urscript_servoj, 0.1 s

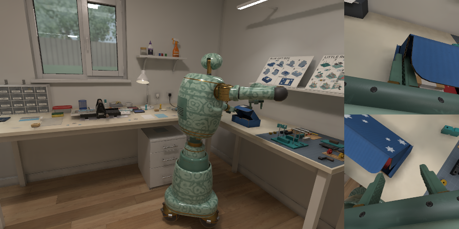R joints 104 47 -92 125 92 -78 54, 493 -112 190, 45 32 -83, 74 -66 15, 68. L joints 86 32 -116 128 33 -121 155, 506 124 103, 95 3 -30, 4 -100 2, 2. Torso joints 302. Base. Camera -712 -1257 501, 36 90 -26, 93 -36 4
servoj([1.8160, 0.8285, -1.5989, 2.1764, 1.6071, -1.3555, 0.9349]) # right
rq_move(97) # right
servoj([1.5054, 0.5607, -2.0258, 2.2301, 0.5840, -2.1190, 2.6985]) # left
rq_move(250) # left
set_torso([0.302])
set_base([0.000, 0.000, 0.0000])

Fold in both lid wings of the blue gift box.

servoj([1.8940, 0.6867, -1.5991, 1.9332, 2.0150, -1.4759, 0.5964]) # right
rq_move(83) # right
servoj([1.5057, 0.5628, -2.0271, 2.2306, 0.5792, -2.1158, 2.7011]) # left
rq_move(247) # left
set_base([0.000, 0.000, 0.0001])
